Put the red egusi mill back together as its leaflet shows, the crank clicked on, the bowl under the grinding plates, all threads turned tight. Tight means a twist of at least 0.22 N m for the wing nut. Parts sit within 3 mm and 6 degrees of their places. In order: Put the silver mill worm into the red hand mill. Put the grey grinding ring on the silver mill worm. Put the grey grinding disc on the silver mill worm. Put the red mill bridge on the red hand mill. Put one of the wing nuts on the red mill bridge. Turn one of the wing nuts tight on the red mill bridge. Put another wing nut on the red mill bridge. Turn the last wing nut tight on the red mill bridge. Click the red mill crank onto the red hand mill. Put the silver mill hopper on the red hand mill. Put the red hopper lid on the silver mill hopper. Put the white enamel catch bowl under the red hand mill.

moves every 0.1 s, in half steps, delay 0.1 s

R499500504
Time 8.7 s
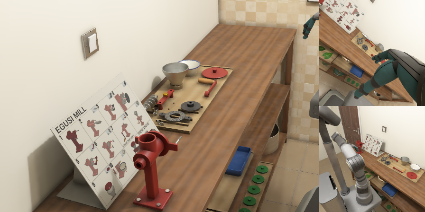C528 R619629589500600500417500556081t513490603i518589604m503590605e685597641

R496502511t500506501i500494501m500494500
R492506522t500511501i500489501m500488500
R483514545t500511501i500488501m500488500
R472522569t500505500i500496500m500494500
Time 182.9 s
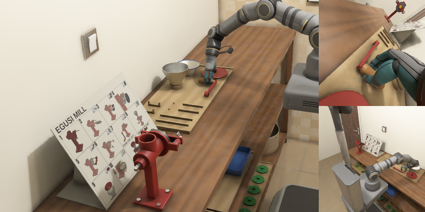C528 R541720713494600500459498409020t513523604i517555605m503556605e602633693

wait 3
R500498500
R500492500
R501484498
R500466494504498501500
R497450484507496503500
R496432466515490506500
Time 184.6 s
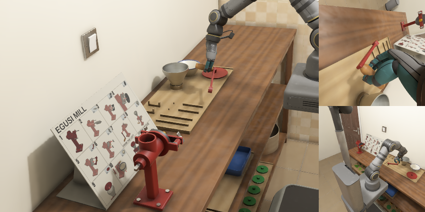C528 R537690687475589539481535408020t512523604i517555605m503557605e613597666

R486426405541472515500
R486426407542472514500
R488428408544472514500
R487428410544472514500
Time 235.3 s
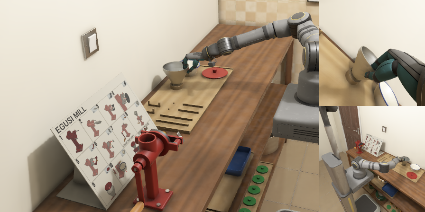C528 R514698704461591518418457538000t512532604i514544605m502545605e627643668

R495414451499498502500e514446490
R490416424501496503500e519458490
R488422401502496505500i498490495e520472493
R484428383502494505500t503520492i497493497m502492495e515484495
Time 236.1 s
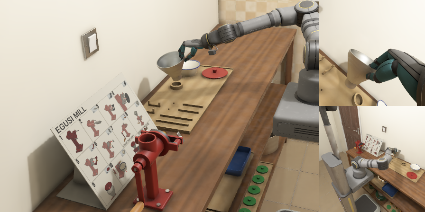C528 R510674673456588517418453533000t508532604i517542605m505546606e631634666

R482450367502494505500e465486497
R482456365502494507500t507520492e455484496
R483456363500494506500e445482492
R481460363500494506500e434480488
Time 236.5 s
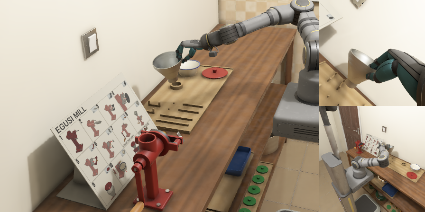C528 R507665646452586516419450530000t508532604i517542605m504546606e623630665

R481462363502494507500t508520492e425478483
R481462363502494507500e417474475
R481462363502494507500e412474467
R483464363502494507500e409472459
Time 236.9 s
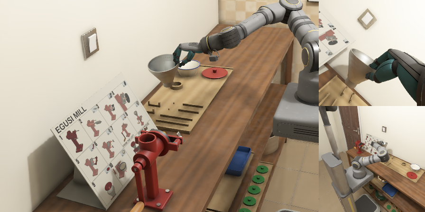C528 R503658622449585516420447527000t509532604i517542605m504546606e609626661

R482464361502494507500t509520492e406472450
R484464361502494507500e405472439
R482464361502494507500e410474428
R483464363502494507500e415478419
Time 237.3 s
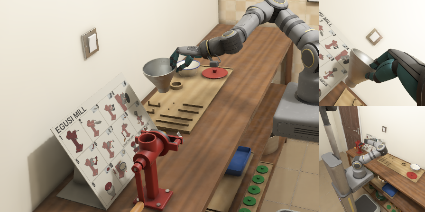C528 R500652597445582515421443523000t510531604i517542605m504545605e592621651

R483464363502494507500e420480412
R483466363502494507500e424484405
R483468363504494508500t509521491m500492496e431486399
R482470361504494508500e438492391
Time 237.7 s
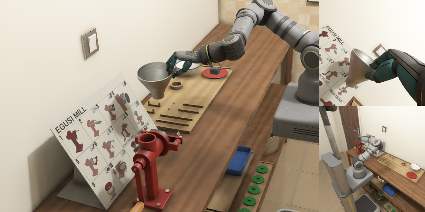C528 R497646573442580514422440520000t510531604i517542605m504545605e578618635

R484474361502494507500e446498388
R482478361501492509500e452506384
R484482361501492509500i499489495m501494497e461514381
R482488361501492509500e470520375
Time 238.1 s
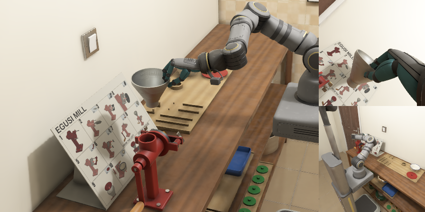C528 R493642548438577513424437516000t515532604i517543606m503543605e569618614

R484492361502494507500e479526373
R484494372502494507500t502520492i500488495m500496498e487528380
R488496391502494507500e498528392
R490498419e502524420
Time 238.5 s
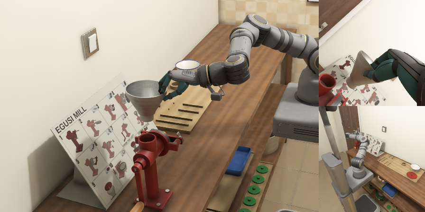C528 R491641527436576512426435514000t516533604i516544606m504542604e567622597

R493498446500496504500t500519491i501486494
R495498473
hold
Rt499519492
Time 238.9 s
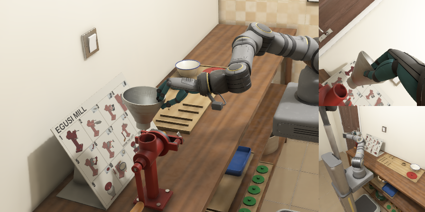C528 R489641517434574511427433512000t516533604i514544605m503542604e568625585

hold
hold
hold
Rt498519492i502485494m500498499
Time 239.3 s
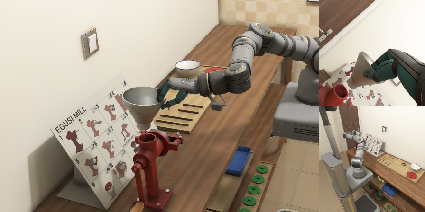C528 R489641517434574511427433512000t515532604i514544605m503542604e567625585

R500496506
hold
Ri498490496
Ri498493497m501493496
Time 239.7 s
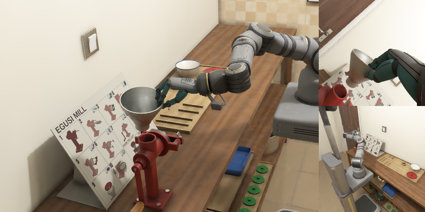C528 R489641517434574511427433512000t512531605i519542605m503546606e567625586

hold
Rt502520491i499491496
R501498503
R503500499499500497500
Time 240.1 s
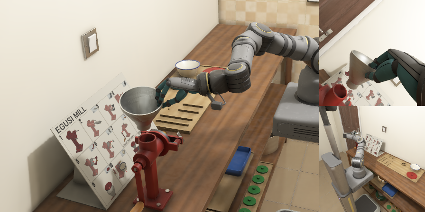C528 R489641517434574511427433512000t511532604i518543605m503546606e567625586

R502502494498500493500
R501504492498500489500
R502508490498500489500t504519492
R502514490499500491500
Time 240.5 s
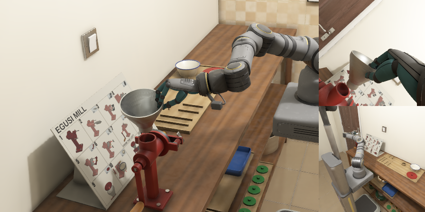C528 R489643516438578510423438513000t511532604i518543605m503546606e568626584

R503520493498500493500
R501524496500500496500
R502526501
R501528503
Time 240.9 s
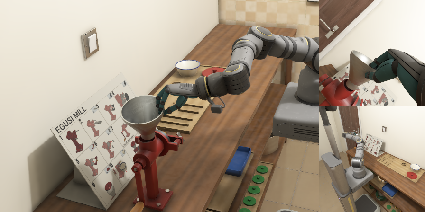C528 R490646514441580510421440513000t511532604i518543605m503545606e568627583

R501530503
R501528503
R499528504
R495524507
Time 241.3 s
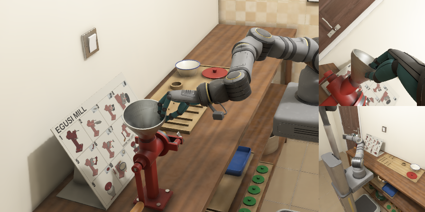C528 R491651514441580509421440513000t511533604i518543605m503546605e567629583

R493522508
hold
R497506501
Rt505519493i499490496m501491496
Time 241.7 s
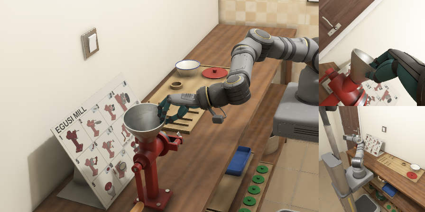C528 R490653514441580510421440513000t511533604i518543606m503546606e567630583

hold
hold
R495502502
R495496502
R495486502t506518492
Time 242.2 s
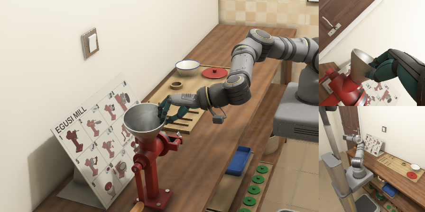C528 R490653514441580510421440513000t511533604i520543606m504546606e567630583

R497478503
R499466504
R501458503
R501456503
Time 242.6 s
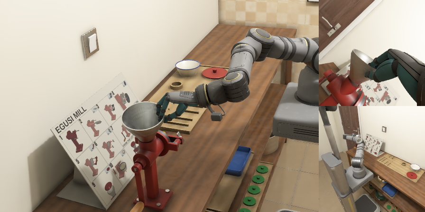C528 R490650514441580510421441513000t512533604i520543606m504546606e567628583

R501462503e504496495
R501472503
R500480504
hold
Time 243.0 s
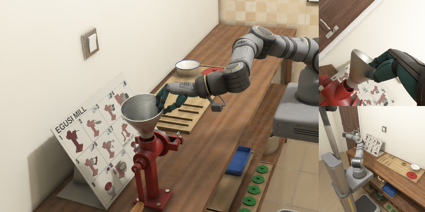C528 R490644514441580510421441513000t512533604i520543606m504546606e568627582

hold
hold
Rt506519492i497488495m500490495
hold
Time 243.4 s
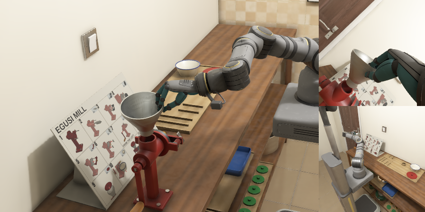C528 R490643514441580510421441513000t512533604i520543606m504546606e568627582

hold
hold
R501500503
R501506503499500502500
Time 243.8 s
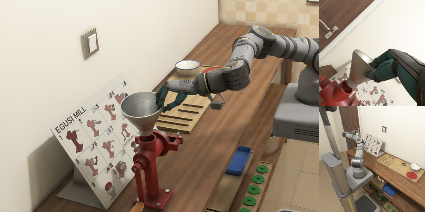C528 R490643514441580510421441513000t513533604i520544606m504545606e568627582

R501514503
R501520503
R501526503
R501530503
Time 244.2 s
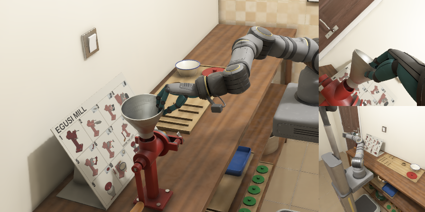C528 R490646515441580509421440513000t513533604i520544606m504545606e568627583

R501532503
R501530503
R501526503
R501520503
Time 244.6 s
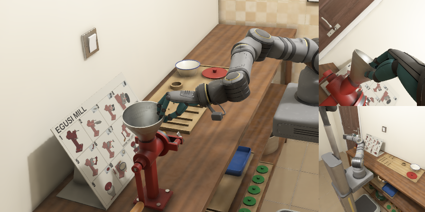C528 R490652515441580509421440513000t513533604i520544606m504545606e567629583

R499514502
hold
R499504502
hold
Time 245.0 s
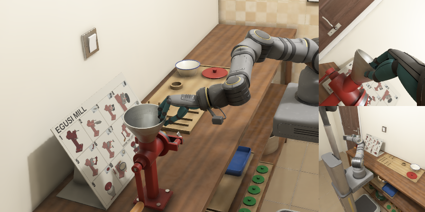C528 R490654514441580509421440513000t514533604i520544606m504544605e566630583

Rt505519492i497486494m500493496
hold
R499498502
hold
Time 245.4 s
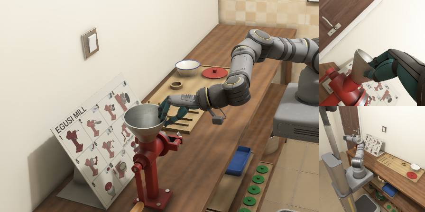C528 R490654515441580509421440513000t516532605i523543606m504543605e566630583

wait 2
R499500502t502517493i493487494m500495497
Rt501507498i496495498m500498499
Rt500499500i500501500m500501500
hold
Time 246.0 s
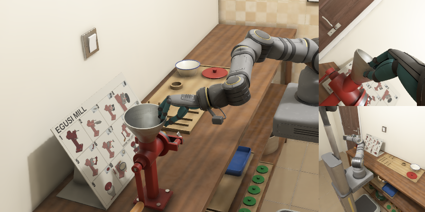C528 R490654514441580510421440513000t516531605i522543606m504544605e567630583

Rt500499500i501502501m500502500
Rt500498500i501502501m500503500
Rt499496499i500505499m500505500
Rt498490499i497510497m500510500
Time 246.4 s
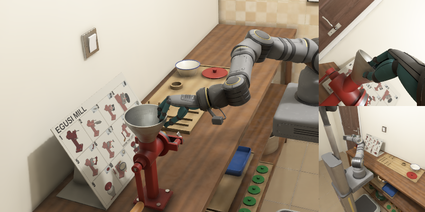C528 R490654514441580509421440513005t516529605i524547607m504546605e566630583

Rt498486500i495519497m500514500
Rt498488500i494520496m499513500
Rt498494500i497510500
Ri498501501
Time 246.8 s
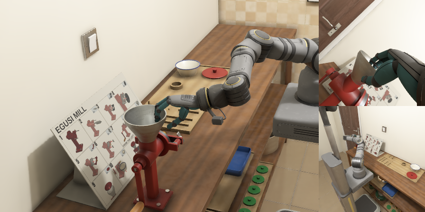C528 R490654514441580509421440513034t514516605i519565603m504560605e566630583

hold
Rm500501500
hold
R501496503
R503492503
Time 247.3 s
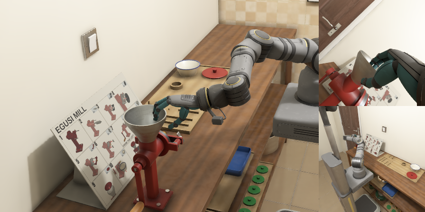C528 R490654514441580509421440513035t513516604i518563605m503563605e567630583

R511478504
R521464506
R527454519498502499500
R528454538499506497500
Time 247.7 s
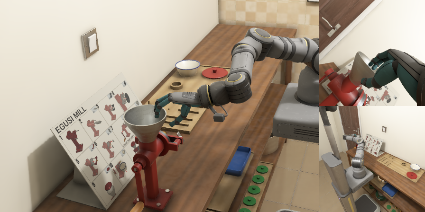C528 R492650515441580509421440513035t513516604i518563605m503563605e567627585

R523470570498510495500
R517490598496514494500e496476580
R509510623492516493500e495484599
R506524637493518491500e498492608
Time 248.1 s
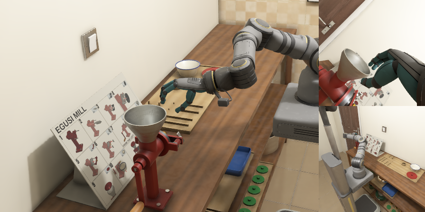C528 R496646527443581511421442519035t513516604i518563605m503563605e567622598

R505532645493520491500e507494612
R506536648493520491500e514496610
R509538647493520491500e523500609
R511536647491520490500e528502607
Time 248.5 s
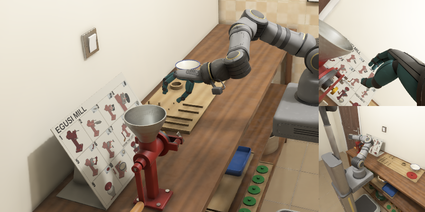C528 R497651549448584513421446529035t513516604i518563605m503563605e568621613

R515538647492520488500e536506603
R518536646492520488500e544508600
R523538643493520489500e551512596
R528538643493520491500e559514593
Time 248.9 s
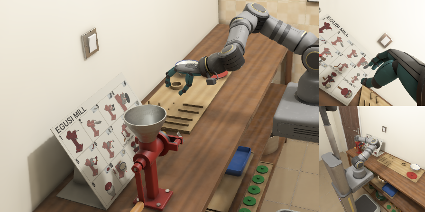C528 R500658577455588514422454542035t513516604i518563605m503563605e576622636

R529536644493520491500e566514587
R529536644493522491500e572516582
R530536642491522490500e576518576
R533538640491520490500e581520569
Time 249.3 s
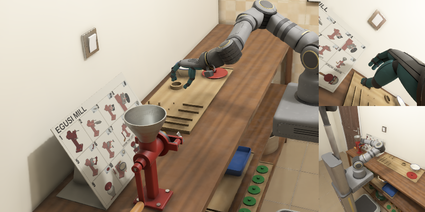C528 R505665602462591515425460553035t513516604i518563605m503563605e589625651

R533538640491520490500e584522561
R533538640493520489500e585522551
R532538642493520489500e584522542
R533538640493520491500e583522535
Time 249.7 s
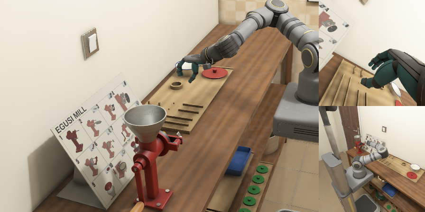C528 R511671624468594514430467563035t513516604i518563605m503563605e600628659

R533538640493520491500e579522530
R535538641493520491500e573522523
R535538641493520491500e568522517
R535538641493520491500e560520512
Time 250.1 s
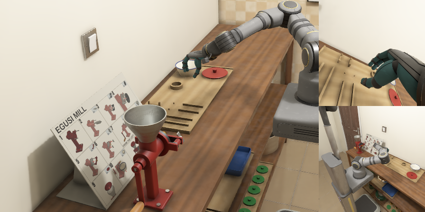C528 R517679652476596513437475573035t513516604i518563605m503563605e617633666

R535538639491520490500e550520508
R535538639491520490500e542518507
R538538638493520491500e535518504
R540538637493520491500e528520504
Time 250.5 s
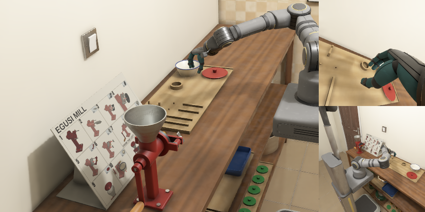C528 R523685673483598510444481581035t513516604i518563605m503563605e624636667

R545538637493520491500e525520503
R550536634493520491500e518520504
R554540634493520491500e512522502
R557538633493520491500e505522504
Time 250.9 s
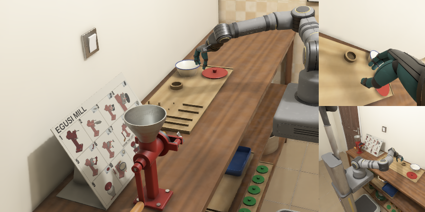C528 R532692700490599507454490588035t513516604i518563605m503563605e629640668

R560540631493520491500e497524503
R560536629493520491500e490524505
R558538618495520492500e484526503
R553530603495518492500e478524502
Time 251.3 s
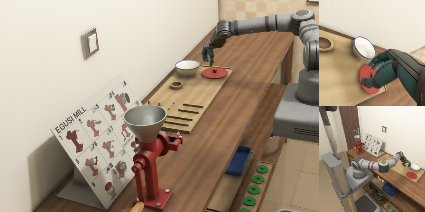C528 R543699723496600502465497594035t513516604i518563605m503563605e628645668

R543526578496514494500
R528514555497508497500
R516510532
hold
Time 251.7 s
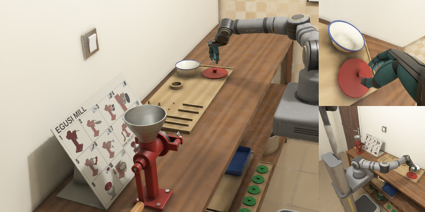C528 R550704737500600499472501596035t513516604i518563605m503563605e624648669

hold
hold
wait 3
R500498496
hold
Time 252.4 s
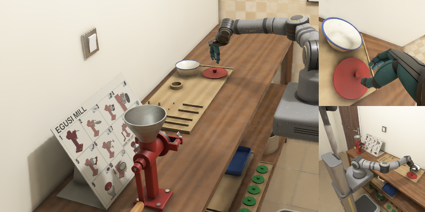C528 R551704738500600500473500596035t513516604i518563605m503563605e624648669

hold
R498500499
hold
hold
R497508501
